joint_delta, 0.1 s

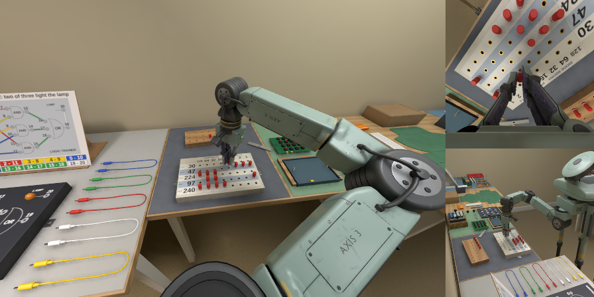R joints 73 106 -72 114 -68 99 -89, 631 -93 78, 0 0 -100, 72 70 0, 9. Torso joints 522. Base. Head -8 40. Camera 240 -12 462, 76 -11 -64, -14 -99 0

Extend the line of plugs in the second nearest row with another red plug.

R501494493506493495501491
